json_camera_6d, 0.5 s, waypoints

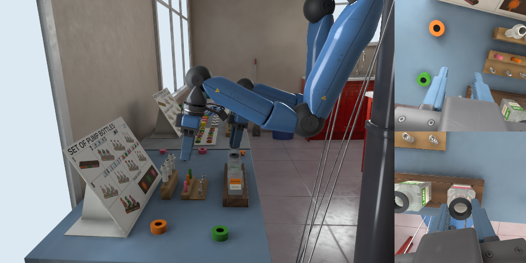R 151 46 1202, -15 96 23, -15 -25 96, 36. L -31 65 893, -16 95 28, 11 -26 96, 40. Base. Camera 499, -5 -97 -26
{"right": {"position": [0.151, 0.046, 1.202], "rotation": [-0.978, -0.107, -0.181, -0.151, -0.247, 0.957], "gripper": 0.036}, "left": {"position": [-0.031, 0.065, 0.893], "rotation": [-0.981, -0.186, 0.060, 0.108, -0.262, 0.959], "gripper": 0.040}, "base": [0.000, 0.000, 0.000]}

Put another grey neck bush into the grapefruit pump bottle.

{"right": {"position": [0.152, 0.051, 1.202], "rotation": [-0.977, -0.108, -0.182, -0.151, -0.247, 0.957], "gripper": 0.048}, "left": {"position": [-0.031, 0.065, 0.892], "rotation": [-0.981, -0.186, 0.060, 0.108, -0.262, 0.959], "gripper": 0.040}, "base": [0.000, 0.000, 0.000]}
